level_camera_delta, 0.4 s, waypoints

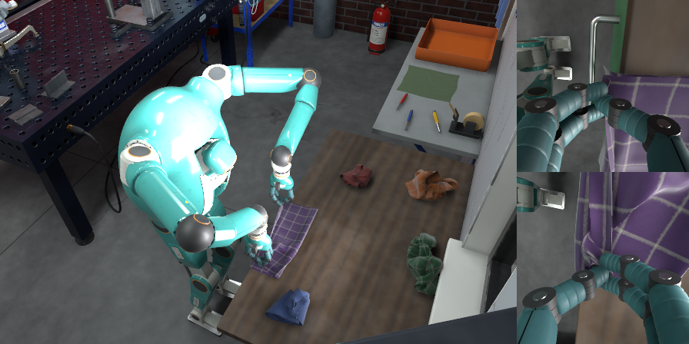R -52 1274 870, 1 100 1, 97 -1 -26, 0, tips 0 -3 142, 12 5 145, -12 4 145. L 35 1278 1139, 0 100 0, 90 -1 -43, 0, tips 0 1 142, 12 -4 144, -12 -4 146. Base. Camera 2078, -3 70 71, 100 4 0

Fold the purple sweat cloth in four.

R494501499499500501512t500486503i500510501m500512501 L496500505501500500501t500513503i500490502m500490500 B500500500
